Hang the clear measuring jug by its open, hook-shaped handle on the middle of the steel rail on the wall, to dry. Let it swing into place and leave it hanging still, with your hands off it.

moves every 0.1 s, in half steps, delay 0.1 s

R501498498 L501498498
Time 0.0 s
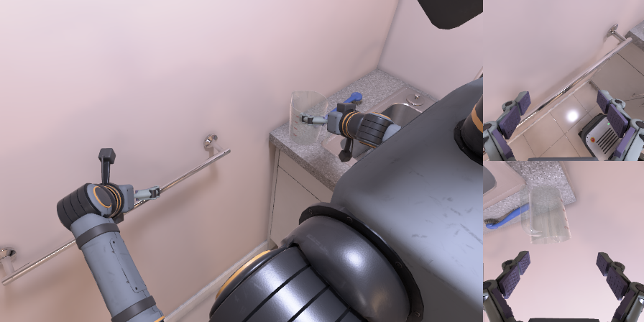C548 R552654432468550580405484472106e639623342 L433655366501573568600495504106e478635264

R501498498496508512500
R501498498487520532500
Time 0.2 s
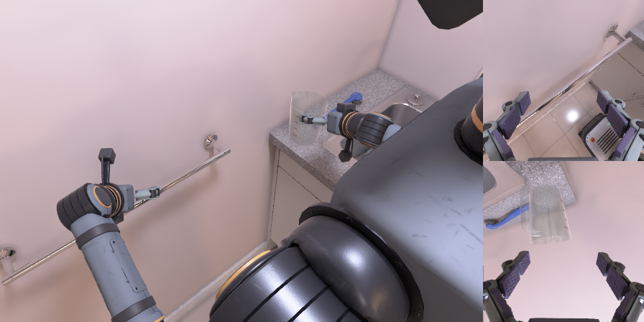C548 R552654432468550580405483472106e639623342 L433655366501573568600495504106e478635264

R501498498477534557500
R501498498468548578500
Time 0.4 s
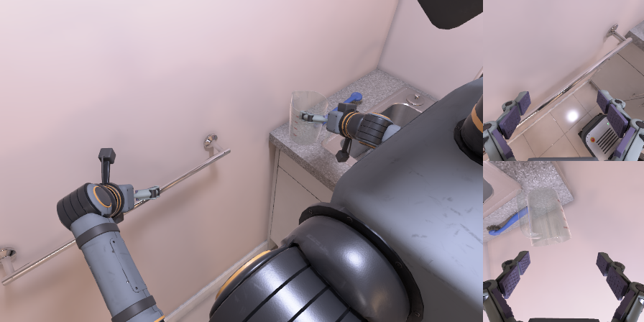C548 R552654432468550580406471480106e638623342 L433655366501573568600495504106e478636264

R502498497463556591500
R502498497460562599500
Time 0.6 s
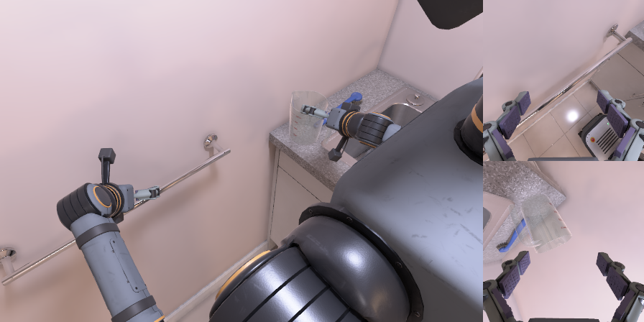C548 R552654432468550580415447499106e639623342 L433655366501573568600495504106e478636264

R501498498461564602500
R501498498459564601500
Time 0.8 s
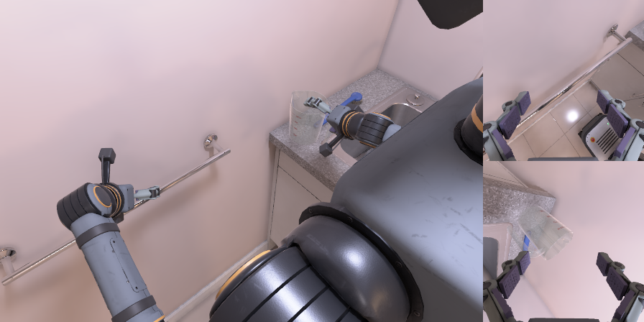C548 R552654432467550580437425521106e639623342 L433655366501573568600495504106e478636264

R501498498462558596500
R501496498466552584500
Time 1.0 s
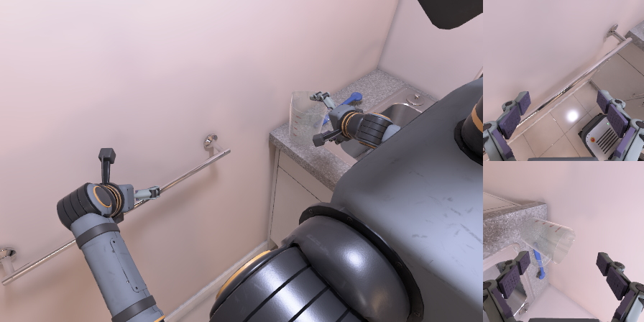C548 R552654432468550580470414541106e638623342 L433655366501573568600495504106e478636264

R507496500471546563500
R515496506472540539500
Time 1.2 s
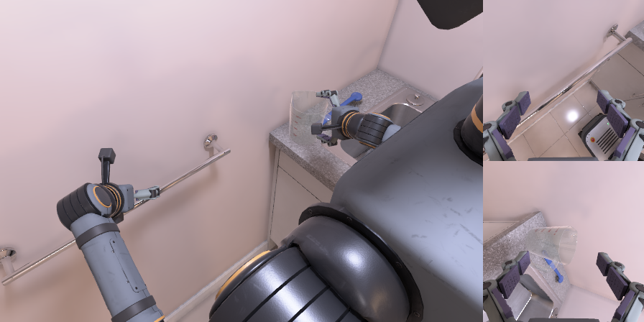C548 R552654432468550580499415553106e639623342 L433655366501573568600495504106e478636264

R520496509472536522500
R524496512472534515500
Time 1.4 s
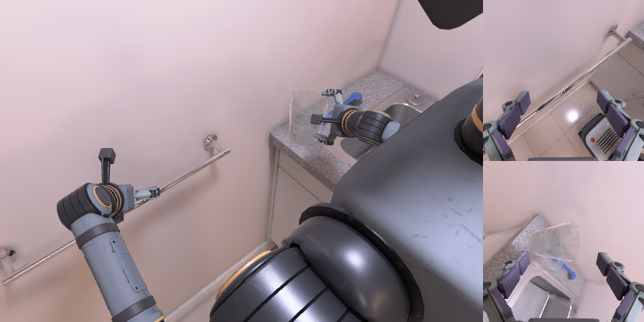C548 R553654432472553580516421559106e638623343 L433654366501573568600495504106e478636264

R524496512472534512500
R525498513472534512500
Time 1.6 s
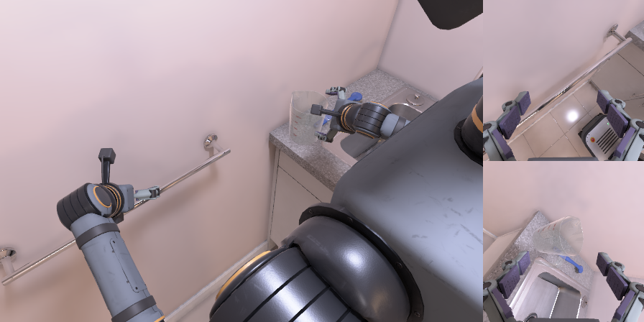C548 R555654434477559577526427563106e638623347 L433655366501573568600495504106e478636264

R524500512472534512500
R522500513472536512500
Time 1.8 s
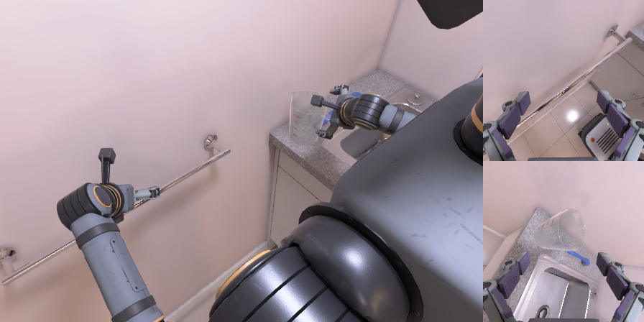C548 R557654435483565574536434566106e638622351 L433655366501573568600495504106e478636264

R522502513472536512500
R521502515472534512500
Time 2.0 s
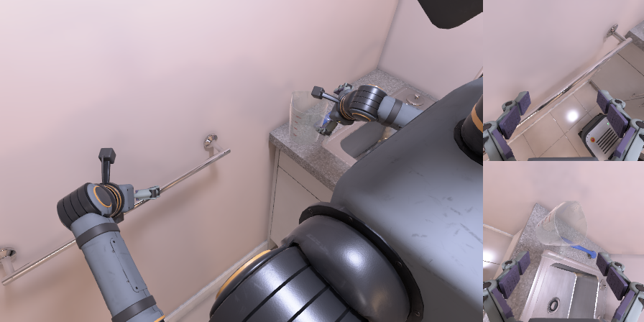C548 R559654436488571570546442567106e637621356 L433655366501573568600495504106e478636264

R521504515472534512500
R519504515474534513500
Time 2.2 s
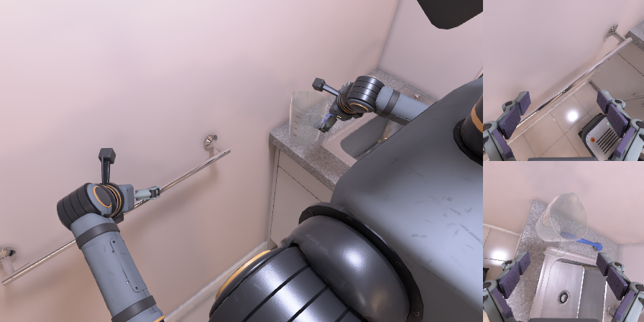C548 R561655438492576564555450567106e636621360 L433655366501573568600495504106e478636264

R518506513475532512500
R515504510479526510500
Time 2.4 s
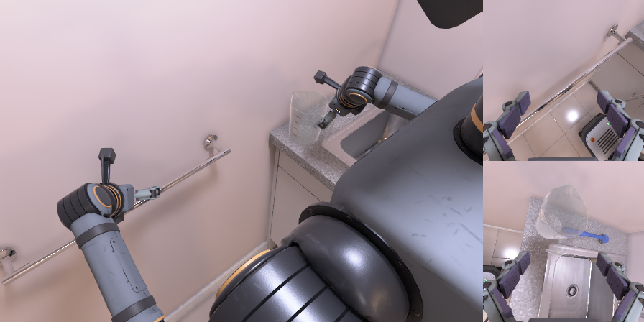C548 R562655439496581558564458564106e635619365 L433655366501573568600495504106e478636264

R511502505485518507500
hold
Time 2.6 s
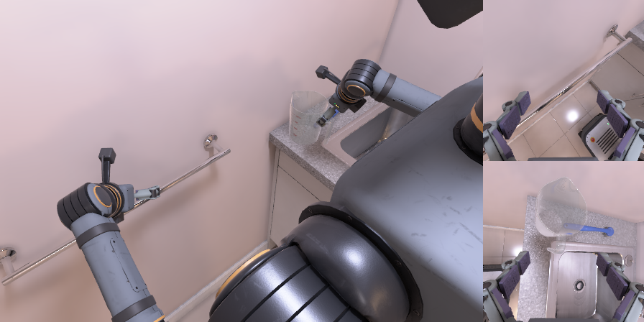C548 R564656441498585553570464561106e634618367 L433655366501573568600495504106e478636264

R503498500 L501498496
hold
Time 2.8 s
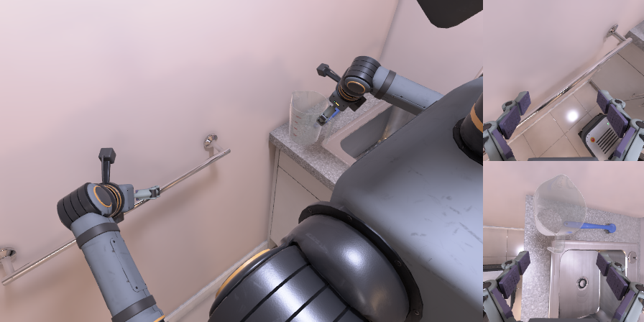C548 R564656441498586551572466560106e634618369 L433655366501573568600495504106e478636264

R501498498500500500500
R501498498500500500489
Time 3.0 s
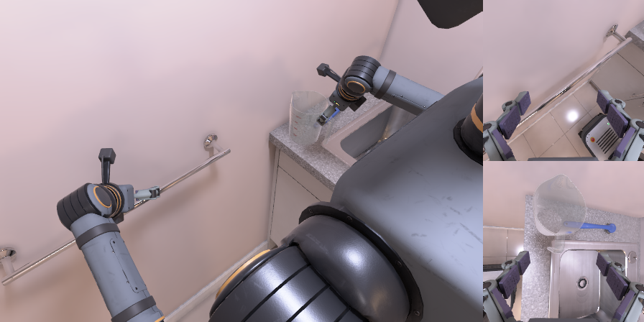C548 R564656441498586551572466560106e634618369 L433655366501573568600495504106e478635263

R500504500498500503500
R500510503496500509478
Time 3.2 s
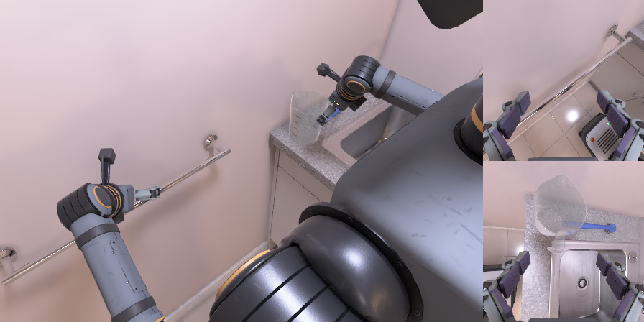C548 R564656441498586551572466560103e633618369 L433655366501573568600495504106e478635263

R500522507492500519500
R500532510489500529485
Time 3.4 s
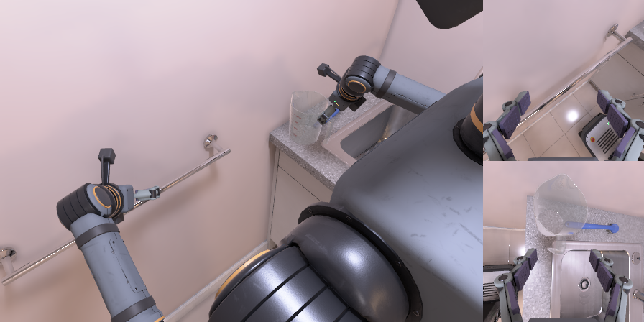C548 R564657442495587550573469561084e634617369 L433655366501573568600495504106e478635263

R499538512487500532500
R499536512487500532482
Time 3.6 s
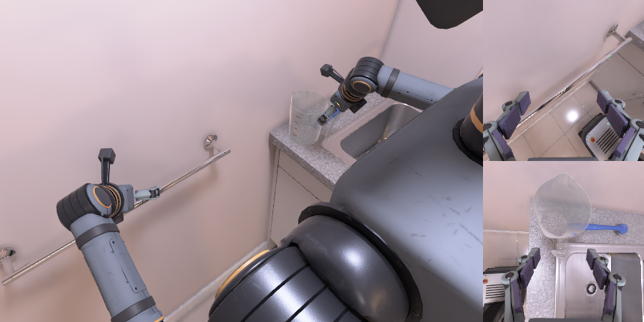C548 R563661443488588547576478561074e638612371 L433655366501573568600495504106e478635263

R499528509488500528500
R497520508491500523482
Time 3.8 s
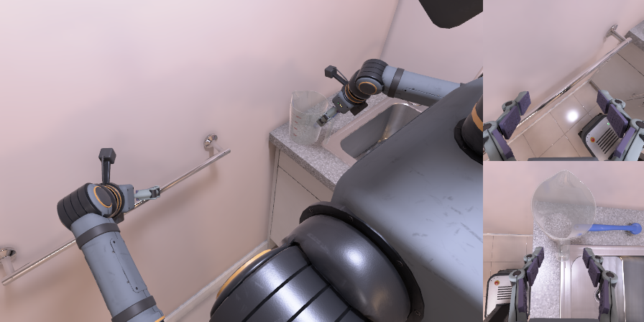C548 R563664444479588543578488562063e641607373 L434654366501573568600495504106e478635263

R497514505495500518500
R500512503496502512500
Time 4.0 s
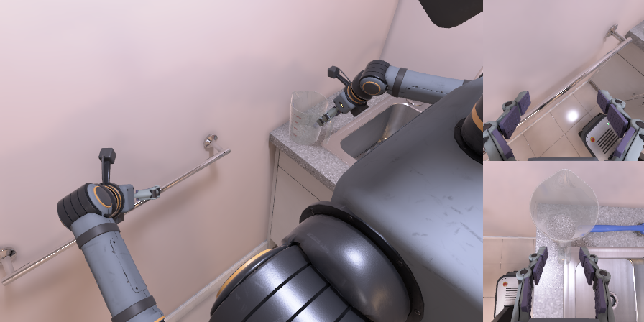C548 R563666445473587541578495562051e643604374 L433655366501573568600495504106e478635263

R502508501497500508500
hold
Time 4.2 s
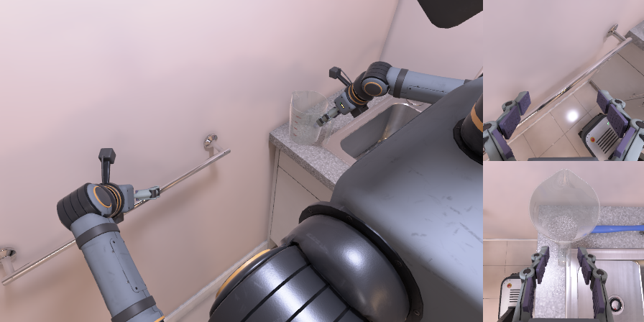C548 R563668445470587540579499562050e643603374 L433655366501573568600495504106e478635263

R500498497500500503500
R500496497502500501460
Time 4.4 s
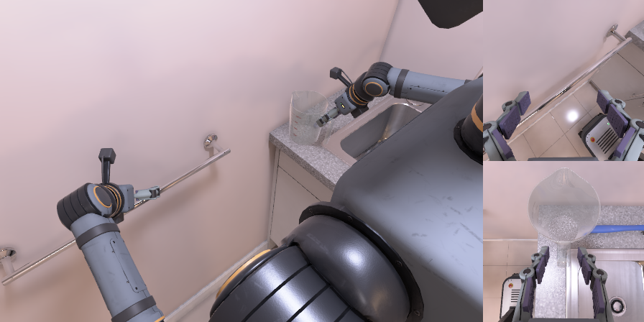C548 R563668446469587539578500562050e643603374 L433655366501573568600495504106e478635263

R501496496500500500460
R501496496500500500460
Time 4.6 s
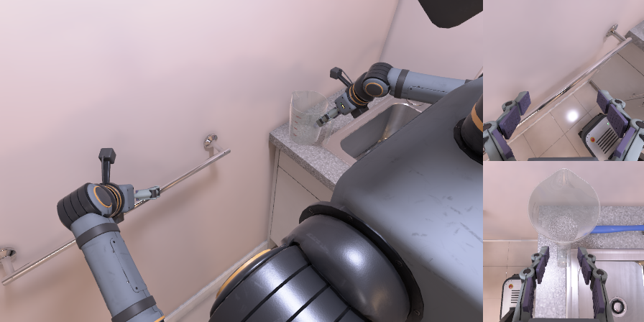C548 R563668446469586540579500562050e644603374 L433655366501573568600495504106e478635263

R502498497500500500460
R501498498500500500462
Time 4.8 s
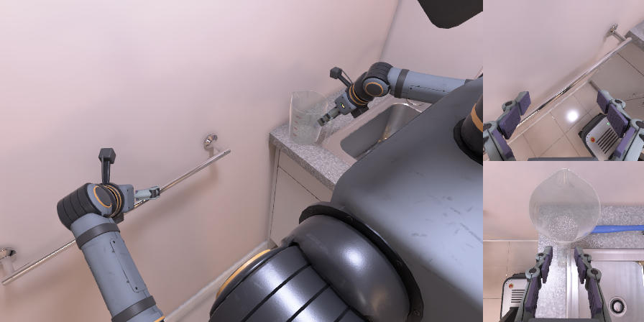C548 R563668446469587539579500562032e644602374 L433655366501573568600495504106e478635263

hold
hold
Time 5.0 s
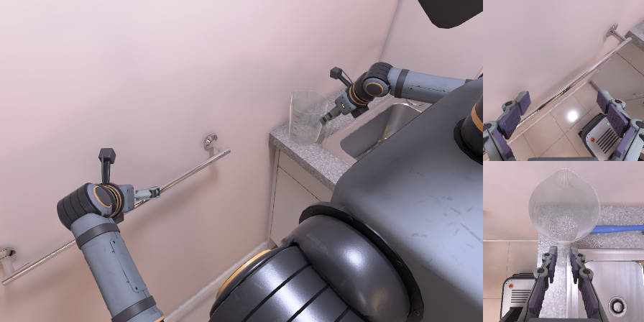C548 R563668446469587539578500562021e644602374 L433654366501573568600495504106e478635263

hold
hold
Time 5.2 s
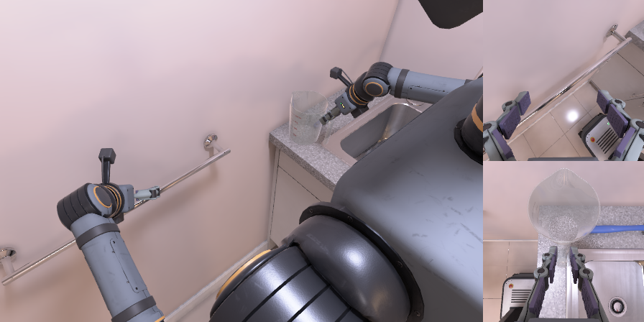C548 R563668446469587539578500562021e644603374 L433655366501573568600495504106e478635263

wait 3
R502496494
hold
hold
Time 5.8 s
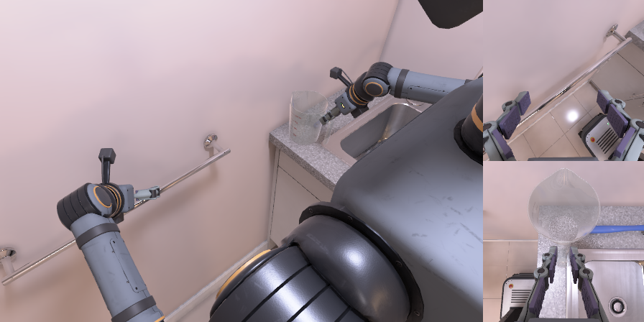C548 R563668446469587539579500562021e644602374 L433655366501573568600495504106e478635263

R501496496
hold
hold
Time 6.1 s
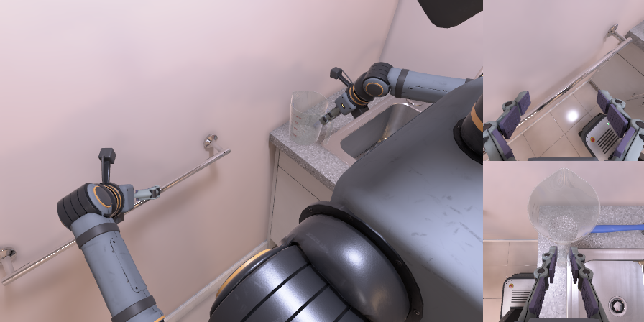C548 R563668445469587539579500562021e644602374 L433655366501573568600495504106e478635263

R495480489 L508498496500506503460
R487462476503498500500 L519498494500514507460
